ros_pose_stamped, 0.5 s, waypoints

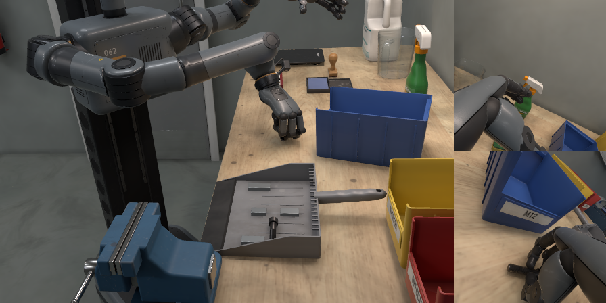R 516 204 7, 0 -1 -100, 99 -13 0, 0, tips 17 34 107, 25 54 109, 6 44 71, -13 40 63. L 434 421 286, 82 -32 -47, -33 -94 5, 96, tips 17 13 122, 29 -106 123, 6 -107 125, -18 -107 121. Camera 1265 -525 541, -72 51 -48, 61 79 -8
right_pose: {position: {x: 0.5161, y: 0.2043, z: 0.0069}, orientation: {x: 0.753, y: 0.658, z: -0.001, w: 0.004}}
right_gripper: {position: 0.0000}
right_thumb: {thumb_x: 0.0172, thumb_y: 0.0341, thumb_z: 0.1070}
right_index: {index_x: 0.0246, index_y: 0.0543, index_z: 0.1087}
right_middle: {middle_x: 0.0056, middle_y: 0.0441, middle_z: 0.0712}
right_ring: {ring_x: -0.0132, ring_y: 0.0402, ring_z: 0.0631}
left_pose: {position: {x: 0.4340, y: 0.4206, z: 0.2860}, orientation: {x: 0.847, y: -0.130, z: 0.504, w: 0.109}}
left_gripper: {position: 0.0960}
left_thumb: {thumb_x: 0.0169, thumb_y: 0.0126, thumb_z: 0.1220}
left_index: {index_x: 0.0291, index_y: -0.1060, index_z: 0.1235}
left_middle: {middle_x: 0.0056, middle_y: -0.1069, middle_z: 0.1246}
left_ring: {ring_x: -0.0180, ring_y: -0.1070, ring_z: 0.1210}

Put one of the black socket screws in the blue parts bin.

right_pose: {position: {x: 0.5161, y: 0.2037, z: 0.0567}, orientation: {x: 0.753, y: 0.658, z: -0.001, w: 0.004}}
right_thumb: {thumb_x: 0.0183, thumb_y: 0.0395, thumb_z: 0.1052}
right_index: {index_x: 0.0246, index_y: 0.0491, index_z: 0.1056}
right_middle: {middle_x: 0.0056, middle_y: 0.0441, middle_z: 0.0658}
right_ring: {ring_x: -0.0132, ring_y: 0.0403, ring_z: 0.0591}
left_pose: {position: {x: 0.4338, y: 0.4204, z: 0.2861}, orientation: {x: 0.847, y: -0.130, z: 0.504, w: 0.109}}
